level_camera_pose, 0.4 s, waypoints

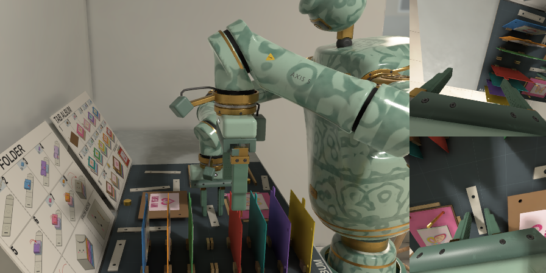R 20 461 957, 0 100 0, -99 0 -12, 30. L 46 245 599, 0 100 1, -6 -1 100, 110. Base. Camera 1266, 0 26 96, 100 0 0
R505615489500600500401500488030 L511561400500600501494499600110 B500500500

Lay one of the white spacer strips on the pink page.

R505616489
